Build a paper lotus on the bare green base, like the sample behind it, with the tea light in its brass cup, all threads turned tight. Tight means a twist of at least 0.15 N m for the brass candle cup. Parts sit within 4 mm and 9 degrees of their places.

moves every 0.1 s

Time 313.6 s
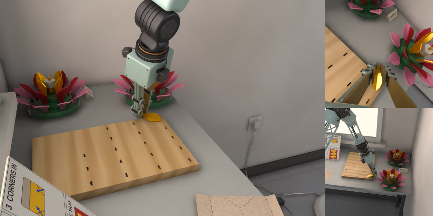C529 R485622463482592535555480581018e562444425

hold
hold
R500500500500500500491
hold
R500500500500500500505
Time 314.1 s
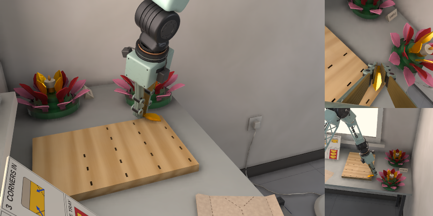C529 R485622463482592535555480581015e562444425

hold
hold
hold
R500500500500500500496
hold
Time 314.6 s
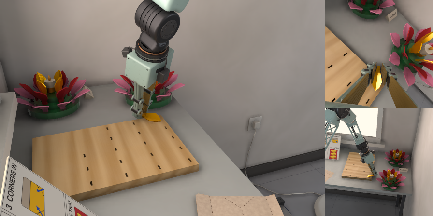C529 R485622463482592535555480581021e562444425

hold
hold
hold
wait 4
R500496500
R500491500
